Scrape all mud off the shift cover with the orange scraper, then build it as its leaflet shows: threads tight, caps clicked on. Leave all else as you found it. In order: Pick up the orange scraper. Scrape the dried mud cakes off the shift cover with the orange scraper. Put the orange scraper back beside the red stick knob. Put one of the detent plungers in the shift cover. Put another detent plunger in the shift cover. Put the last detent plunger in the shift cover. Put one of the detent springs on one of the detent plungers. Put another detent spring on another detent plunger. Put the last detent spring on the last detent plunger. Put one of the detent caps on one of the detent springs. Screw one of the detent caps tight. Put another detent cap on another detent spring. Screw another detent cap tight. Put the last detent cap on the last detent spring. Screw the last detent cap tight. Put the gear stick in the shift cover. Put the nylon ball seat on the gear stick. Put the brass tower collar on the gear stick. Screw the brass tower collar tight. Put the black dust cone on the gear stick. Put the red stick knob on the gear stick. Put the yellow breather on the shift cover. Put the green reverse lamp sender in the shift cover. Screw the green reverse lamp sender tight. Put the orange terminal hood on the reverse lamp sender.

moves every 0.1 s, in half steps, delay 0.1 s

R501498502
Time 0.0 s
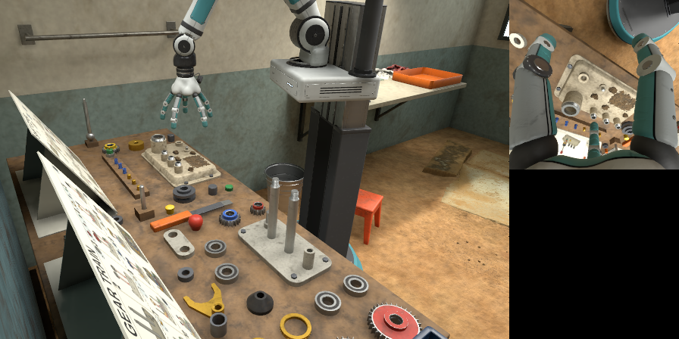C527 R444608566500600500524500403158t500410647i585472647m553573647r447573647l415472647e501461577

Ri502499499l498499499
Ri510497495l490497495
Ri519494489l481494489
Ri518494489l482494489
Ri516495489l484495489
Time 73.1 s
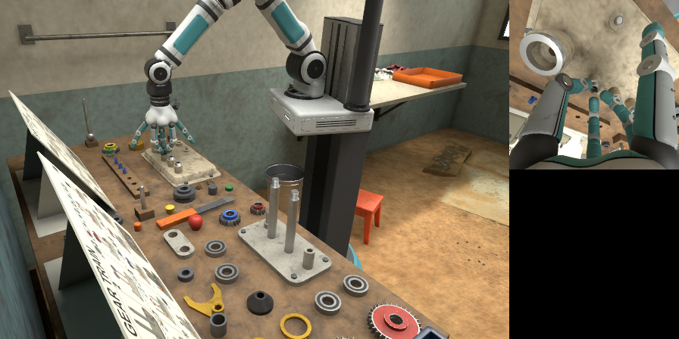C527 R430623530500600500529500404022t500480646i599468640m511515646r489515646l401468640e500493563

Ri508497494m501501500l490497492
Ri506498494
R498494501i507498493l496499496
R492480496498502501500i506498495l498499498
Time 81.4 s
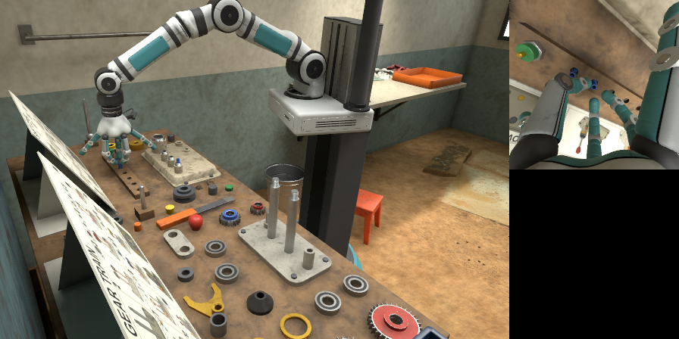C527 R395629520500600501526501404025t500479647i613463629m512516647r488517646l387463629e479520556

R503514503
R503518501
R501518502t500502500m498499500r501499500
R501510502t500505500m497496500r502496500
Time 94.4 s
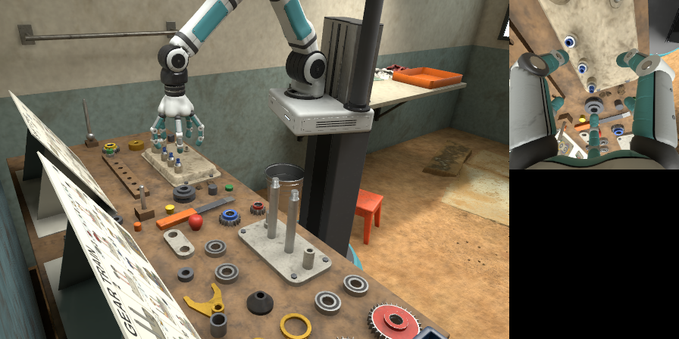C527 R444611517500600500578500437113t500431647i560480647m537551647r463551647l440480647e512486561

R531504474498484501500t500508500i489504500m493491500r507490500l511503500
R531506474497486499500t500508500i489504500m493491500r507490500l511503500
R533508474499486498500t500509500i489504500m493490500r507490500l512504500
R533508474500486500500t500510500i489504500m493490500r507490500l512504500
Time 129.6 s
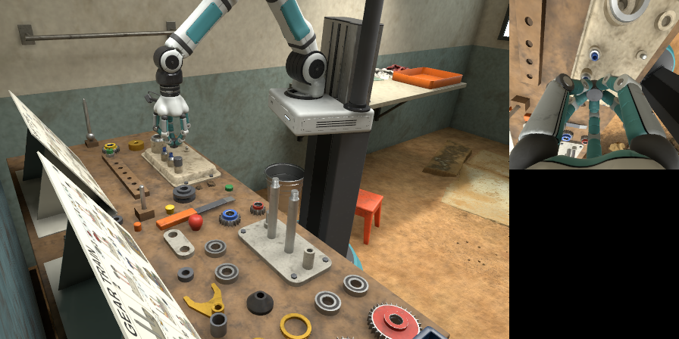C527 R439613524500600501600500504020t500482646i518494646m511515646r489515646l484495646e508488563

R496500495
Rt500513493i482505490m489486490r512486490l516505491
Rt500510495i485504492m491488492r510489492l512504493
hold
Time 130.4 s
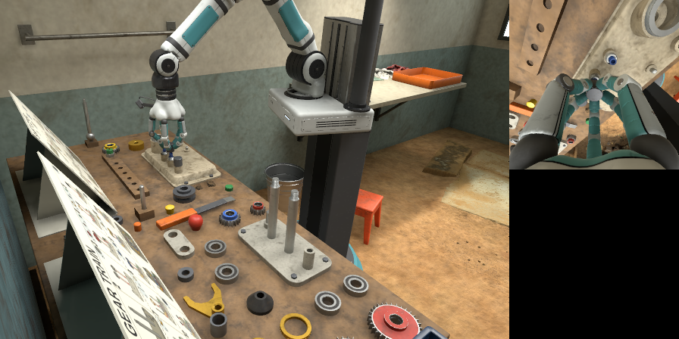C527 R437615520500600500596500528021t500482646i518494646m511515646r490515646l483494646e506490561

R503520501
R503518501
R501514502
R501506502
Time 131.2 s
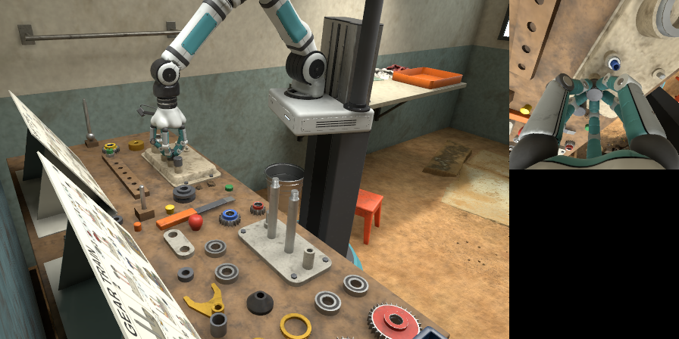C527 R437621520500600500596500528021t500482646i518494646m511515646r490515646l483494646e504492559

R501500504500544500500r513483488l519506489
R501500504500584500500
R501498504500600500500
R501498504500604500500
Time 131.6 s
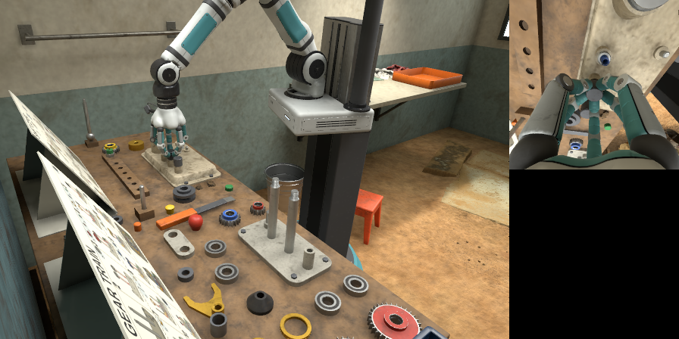C527 R437621520500600500599500486020t500482646i518494645m511515646r490515646l483495646e504492559

R501498504500604500500
R503498503500604500500
R503498503500604500500
R503498503500602500500
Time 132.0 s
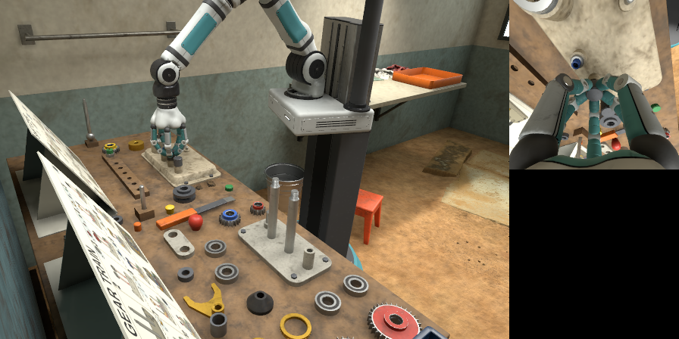C527 R437621520500600500559500419020t500482646i518494645m511515646r489515646l483495646e504492559

R503498503500602500500
R503498501500604500500
R503498501500604500500
R503498501500604500500
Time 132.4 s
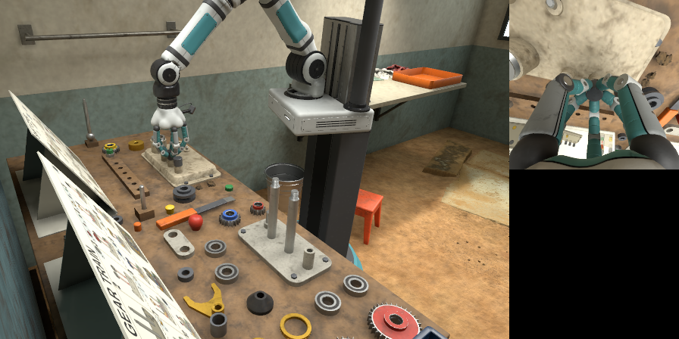C527 R437621520500600500484500401020t500482646i518494645m511515646r489515646l483495646e504492559

R503498501500602500500
R503496501500602500500
R503496501498604501500
R501496502498604501500
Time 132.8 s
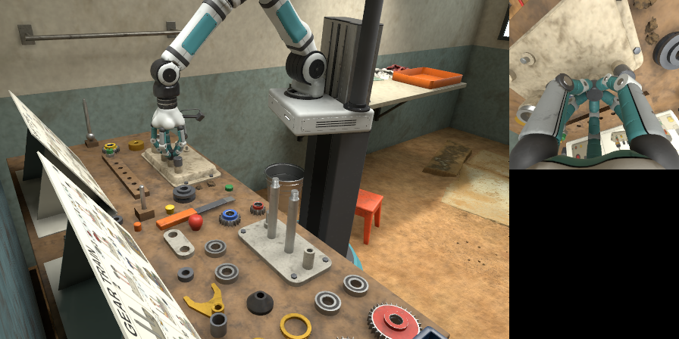C527 R437621520500600500419500442020t500482646i518494645m511515646r489515646l483495646e504492559

R501496502500604500500
R501496502500604500500t501515491m486484487
R501496502498602501500
R501496502498602501500
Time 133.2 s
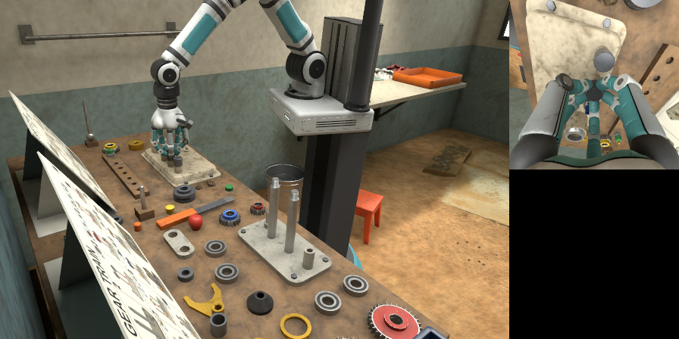C527 R437622520500600501401500517020t500482646i518494645m511515646r489515646l483495646e504492559

R501496502498604501500
R501496502498604501500
R501496502500604500500
R501496502500604500500
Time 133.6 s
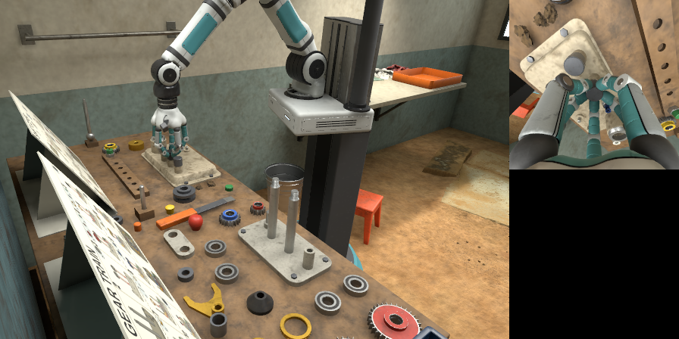C527 R437622520500600500443500582020t500482646i518494645m511515646r489515646l483495646e504492559

R501496502498602501500
R501496502498602501500
R501496502500604500500
R501496502500604500500
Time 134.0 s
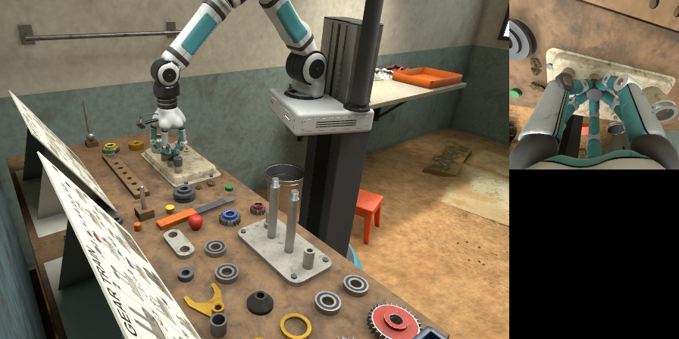C527 R437622520500600500518500598020t500482646i518494645m511515645r489515646l483495646e504492559

R501496502500604500500t501515492i481505488m487484488r513484488l518505489
R501496504500576500500t500507496i490503495m494492495r506492495l509503495
R501496504501532502500t500499500i499500500m499500500r500499500l500500501
R501492504i501500500m500501500r500501500l499500500
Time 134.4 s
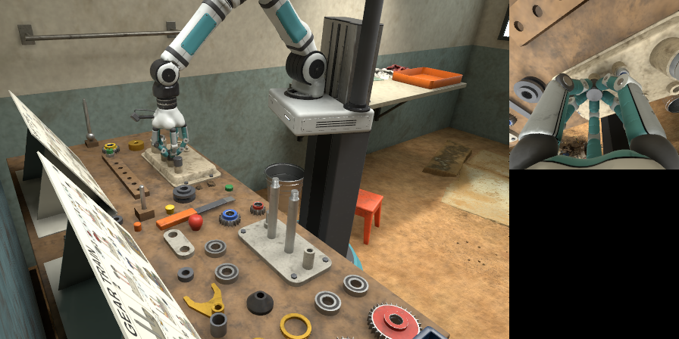C527 R437622520500600500573500568021t500481646i518494646m511515646r489515646l483494646e504492559

R501488502500500500500m500501500r500501500
R501488502500474500500t500500499i501500499m500501499l500500499
R501492502498432501500t500499499m501501499r499501499l500500499
R503496503500404500500t500495500i505498500m503504500r497504499l496498499
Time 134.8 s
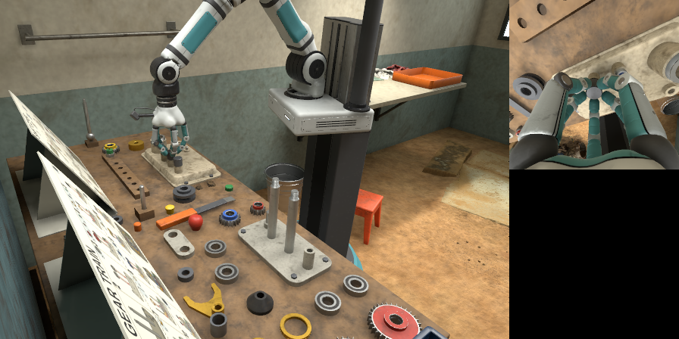C527 R437620520500600500562500578025t500480646i520494646m512517646r488517647l480494647e504491560

R501498504500398500500t500495500m504505500r496505499l493498499
R501498502500398500500t500496501m503503501
R501498502500398500500t500498501i502499501r499502501l497499501
R503498501500398500500l499500501
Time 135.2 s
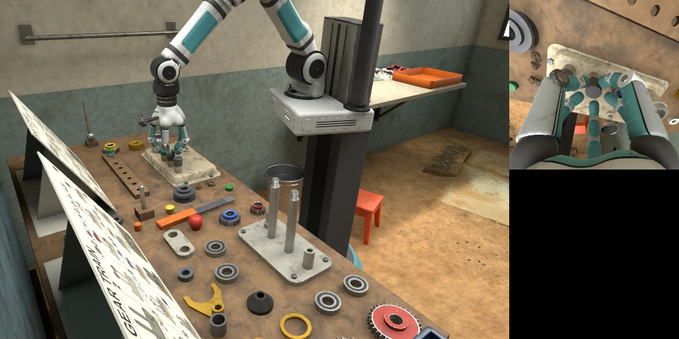C527 R437620520500600500490500599036t500475646i524492646m515521646r484521646l475492646e504491560

R503498501500400500500t500499500i501500501r500500501
R501498502500400500500
R501498504500398500500
R501498504500398500500
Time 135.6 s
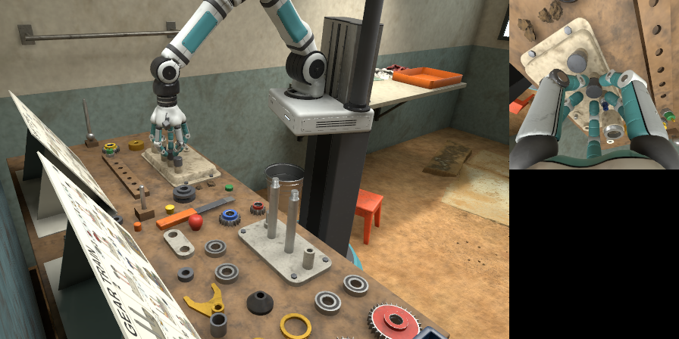C527 R437620520500600500423500564037t500474647i525492647m515521646r484522647l474492647e505491560

R501498502500398500500
R501498502500398500500
R503498501500398500500
R503498501500398500500
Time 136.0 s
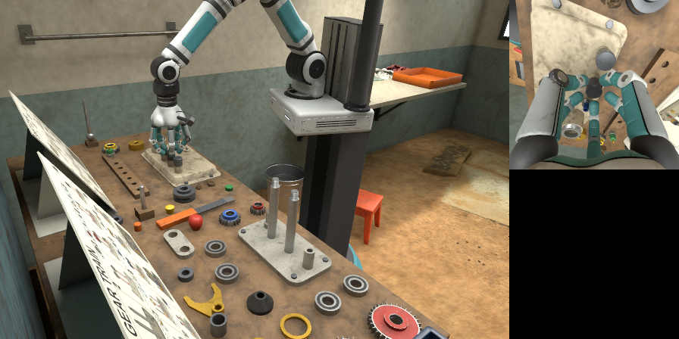C527 R437620520500600500400500491037t500473646i525492647m515521646r484522647l474492647e505491560

R501498502500398500500
R501498502500400500500
R501498504500400500500
R501498504500398500500
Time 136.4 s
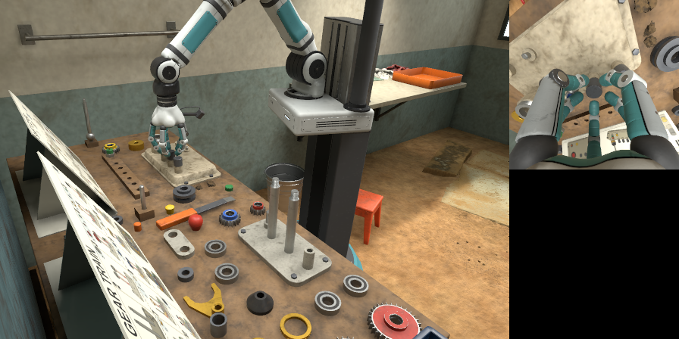C527 R437620520500600500435500424037t500473646i525492647m515521646r484522647l475492647e504491560

R501498502500398500500
R503498501500398500500
R503498501500398500500
R501498502500398500500
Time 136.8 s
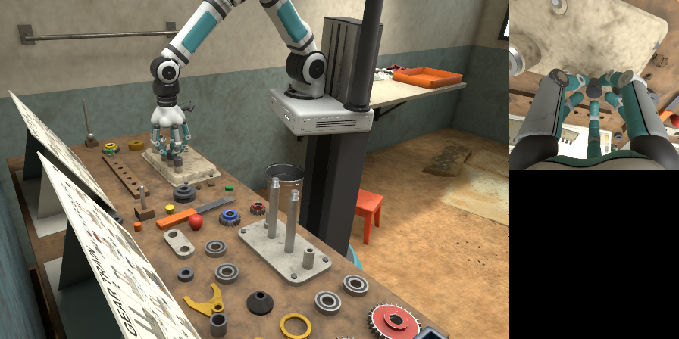C527 R437620520500600500508500400037t500473646i525492647m515521646r484522647l475492647e504491560

R501498502500398500500
R501500502500418500500t500503500i497501500m498498500r502497500l503501500
R503506503501460502500t500506500i493502500m496495500r504494500l506502500
R503508503501490502500t500509500i495502500m494492500l509503500
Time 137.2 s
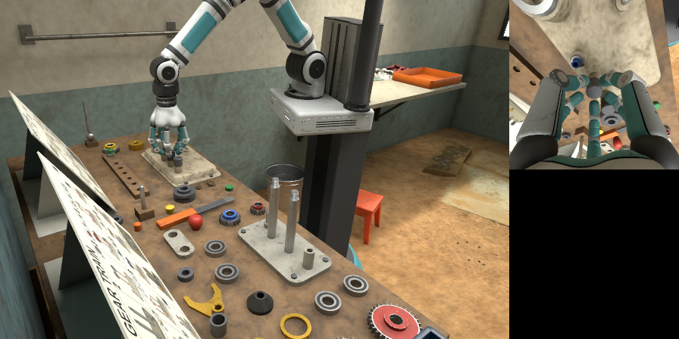C527 R437620520500600500567500426034t500475646i524492647m515520647r485521647l476492647e504491560

Rt500505500i494502500m497496500r503495500l505502500
Rt500505500i494502500m497496500r503495500l506502500
R501498502t500504498i494502497m497495497r504495497l506502497
Rt500509494i488504492m492489492r508489492l513504492
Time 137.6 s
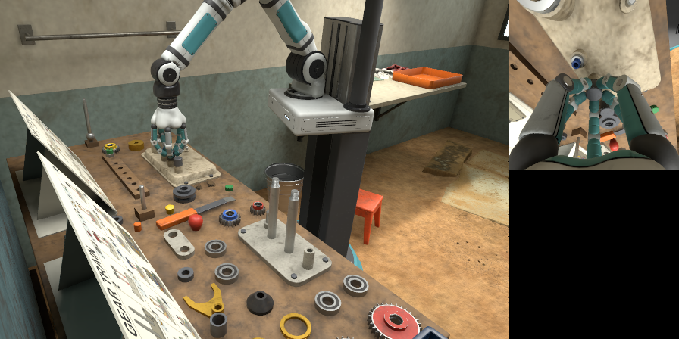C527 R437621520500600501568501427023t500480647i519494648m511516647r488516648l481494648e504492559

R501500502498520501500t500512492i484505489m490486489r510486489l517505489
R501498502498560501500t500511494i486504491m491488491r509487491l515505491
R501496502500590500500t500510495i486504492l514504492
R501496502500600500500t500511494i485505491m489487491r509486491l516505491
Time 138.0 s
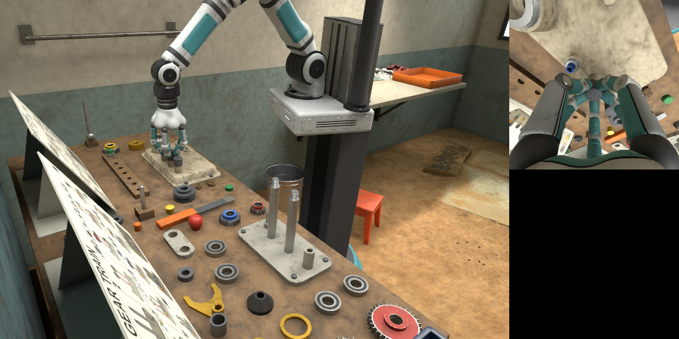C527 R437622520500600500543500410021t500481646i518494646m511514646r489516646l482495646e504492559

R501496502500602500500t500513493i482506489m488485489r510484489l518505489
R501496504498602501500t500515492i480506488m486483487r512482487l520506487
R501496504498602501500
R501496502500602500500
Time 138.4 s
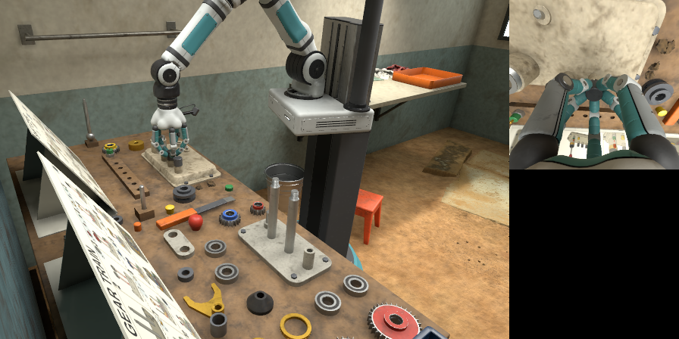C527 R437622520499600500468500405020t500482646i518495646m511514646r489515646l483495646e504492559

R501496502500602500500
R501496502498602501500
R501496502498602501500
R501496502500602500500
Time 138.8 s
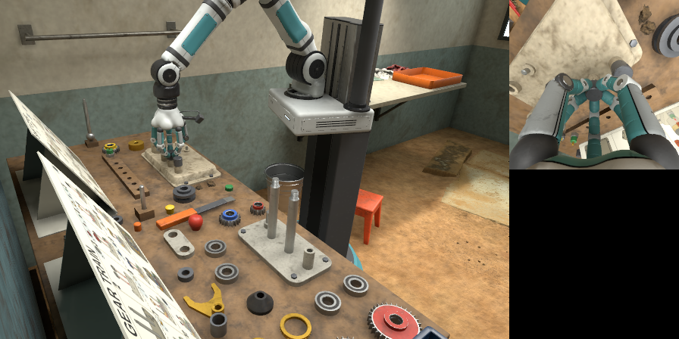C527 R437622520500600500410500456020t500481646i518495646m511514646r490515646l483494646e504492559

R501496502500602500500
R501496502498602501500
R501496502498602501500
R501496502500602500500
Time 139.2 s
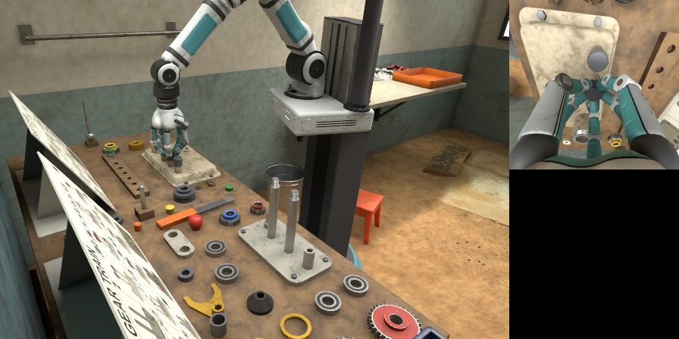C527 R437622520500600500405500532020t500481646i518495646m511514646r490515646l483494646e504492559

R503496501500602500500
R503496501500602500500
R501496502500602500500
R501496502500602500500
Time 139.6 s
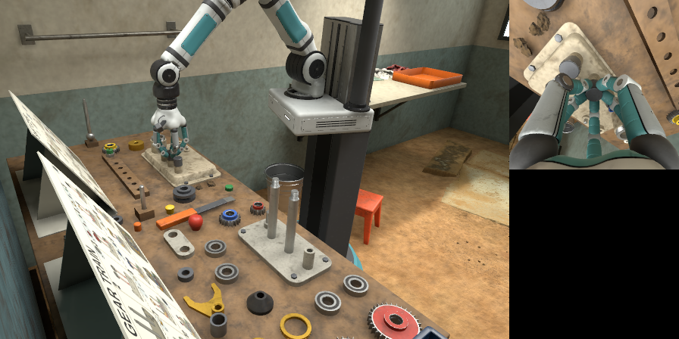C527 R437622520500600500455500589020t500482646i517495646m511514646r489515646l483494646e503492559

R501496502498602501500
R501496502499602503500
R501496502500602500500
R501496502500600500500
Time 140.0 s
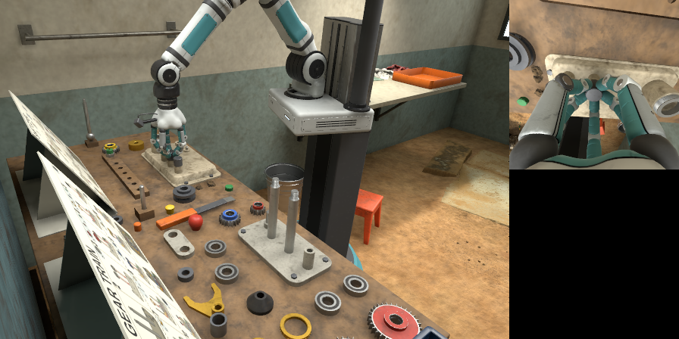C527 R437622520500600500522500598020t500482646i517495646m511514646r489515646l483494646e504492559

R501496502500588500500t500510495i487503493m491489492r507488492l513504492
R501496502500550500500t500502499i497501499m498497499r502497499l503501499
R501494502t500499500i501500500m500501500r500501500l499500500
R503488501500502500500
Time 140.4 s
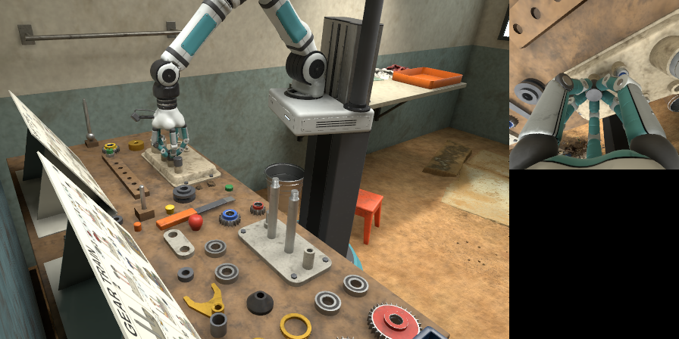C527 R437622520500600500573500568022t500481646i518495646m511515646r489516646l482494646e503492559

R503486501500488500500t500499499i501500499m500500499r500500499l500500499
R501490504500448500500m500500499r500500499l500500499
R501496504500412500500t500497499i503499499m502502499r498503499l497499499
R501498502500400500500t500495501i505498500m504505500r496505500l494498500
